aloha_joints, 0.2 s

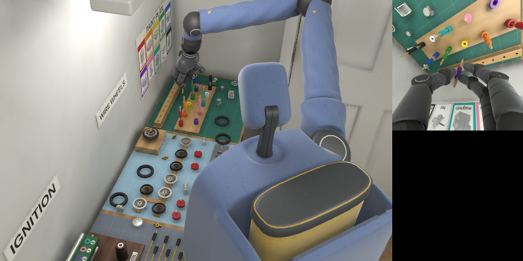R joints 122 32 -123 103 -65 3 50, 872 -197 142, 34 -5 -94, -29 94 -16, 8, tips 0 -13 177, 15 22 178, -15 13 177. Torso joints 559. Base. Camera -551 519 1249, 66 -36 -66, -47 -88 1
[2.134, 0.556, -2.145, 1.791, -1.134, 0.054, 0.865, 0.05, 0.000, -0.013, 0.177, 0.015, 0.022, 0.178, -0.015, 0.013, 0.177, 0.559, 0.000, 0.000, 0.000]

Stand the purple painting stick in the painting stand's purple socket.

[2.169, 0.586, -2.129, 1.912, -1.163, 0.048, 0.945, 0.00, 0.000, -0.011, 0.176, 0.015, 0.022, 0.178, -0.015, 0.008, 0.175, 0.560, 0.000, 0.000, 0.000]
